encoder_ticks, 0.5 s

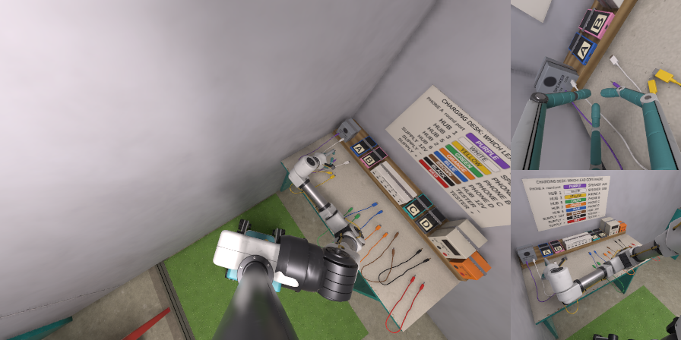R joints 22 29 -52 105 -19 -96 -92, 607 -281 102, 61 -53 -59, -44 39 -81, 20, tips 0 -16 200, 14 8 200, -14 8 200. Torso joints 489. Base. Camera 30 7 1143, 35 9 -93, 24 -97 0
2295,2379,1460,3242,1826,959,1000,20,0,-16,200,14,8,200,-14,8,200,489,0,0,2048

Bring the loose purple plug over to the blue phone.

2240,2395,1467,3332,1851,917,994,20,0,-16,200,14,8,200,-14,8,200,489,0,0,2048
